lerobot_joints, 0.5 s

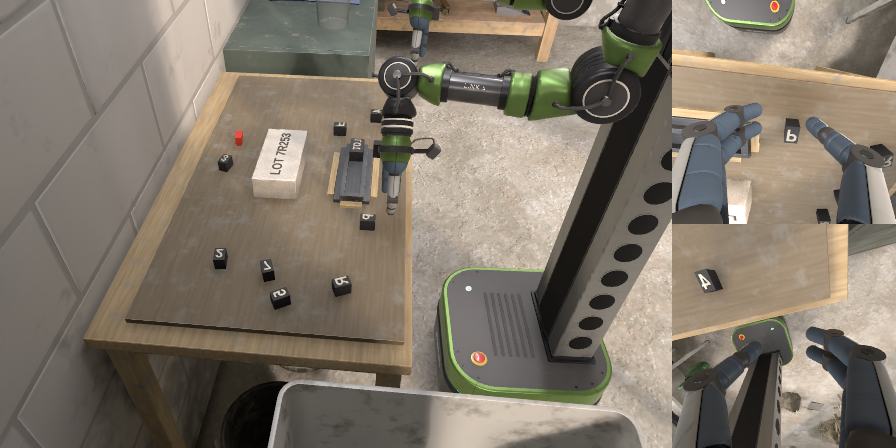R joints 26 -8 108 40 -107 85, 388 -295 145, 0 0 -100, -18 -98 0, 48, tips 0 -33 145, 12 32 147, -12 32 147. L joints -13 1 89 -39 -97 -80, 457 206 84, 0 0 -100, 2 100 0, 48, tips 0 33 145, 12 -32 146, -12 -32 146. Torso joints 832. Base. Camera 515 1051 804, 5 -72 -69, -100 -6 0
{"right_j1.pos": 25.6, "right_j2.pos": -8.2, "right_j3.pos": 108.1, "right_j4.pos": 40.4, "right_j5.pos": -107.4, "right_j6.pos": 84.6, "right_grip.pos": 38, "right_thumb_x.pos": 0.0, "right_thumb_y.pos": -33.1, "right_thumb_z.pos": 145.3, "right_index_x.pos": 11.5, "right_index_y.pos": 32.1, "right_index_z.pos": 146.6, "right_middle_x.pos": -11.5, "right_middle_y.pos": 32.1, "right_middle_z.pos": 146.6, "left_j1.pos": -12.6, "left_j2.pos": 0.6, "left_j3.pos": 88.7, "left_j4.pos": -39.3, "left_j5.pos": -96.7, "left_j6.pos": -80.3, "left_grip.pos": 38, "left_thumb_x.pos": 0.0, "left_thumb_y.pos": 33.1, "left_thumb_z.pos": 145.3, "left_index_x.pos": 11.5, "left_index_y.pos": -31.9, "left_index_z.pos": 146.4, "left_middle_x.pos": -11.5, "left_middle_y.pos": -31.9, "left_middle_z.pos": 146.4, "t1.pos": 831.5, "forward.pos": 0.0, "left.pos": 0.0, "turn_left.pos": 0.0}

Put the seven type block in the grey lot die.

{"right_j1.pos": 25.3, "right_j2.pos": -8.1, "right_j3.pos": 108.0, "right_j4.pos": 40.3, "right_j5.pos": -107.3, "right_j6.pos": 84.8, "right_grip.pos": 38, "right_thumb_x.pos": 0.0, "right_thumb_y.pos": -33.4, "right_thumb_z.pos": 145.4, "right_index_x.pos": 11.5, "right_index_y.pos": 32.5, "right_index_z.pos": 146.6, "right_middle_x.pos": -11.5, "right_middle_y.pos": 32.5, "right_middle_z.pos": 146.6, "left_j1.pos": -12.4, "left_j2.pos": 0.7, "left_j3.pos": 88.5, "left_j4.pos": -39.3, "left_j5.pos": -96.6, "left_j6.pos": -80.5, "left_grip.pos": 38, "left_thumb_x.pos": 0.0, "left_thumb_y.pos": 33.3, "left_thumb_z.pos": 145.1, "left_index_x.pos": 11.5, "left_index_y.pos": -31.4, "left_index_z.pos": 146.5, "left_middle_x.pos": -11.5, "left_middle_y.pos": -31.4, "left_middle_z.pos": 146.5, "t1.pos": 831.5, "forward.pos": 72.6, "left.pos": 52.8, "turn_left.pos": 0.0}
